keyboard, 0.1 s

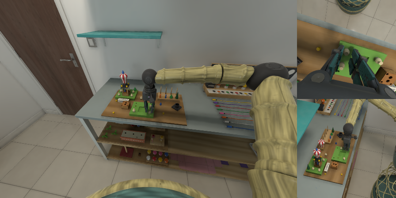R 7 476 498, 0 100 0, -99 0 14, 26. Camera 553, 0 62 78, 100 0 0

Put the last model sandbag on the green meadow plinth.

> a6 r6 w16
